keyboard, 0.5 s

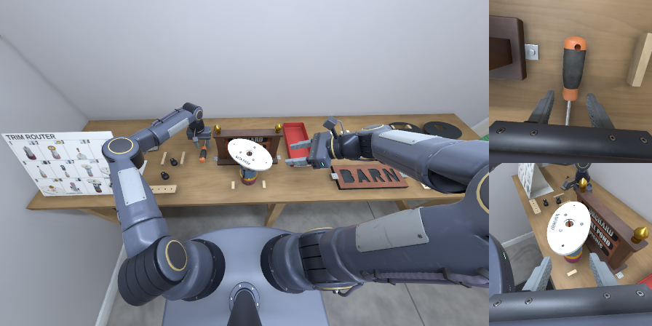R 162 447 334, -73 62 29, 37 0 93, 60. L -225 686 570, 0 100 0, -100 0 -2, 50. Base. Head -3 56. Camera 728, 0 83 55, 100 0 0

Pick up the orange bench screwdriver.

L> d1 f22 w2
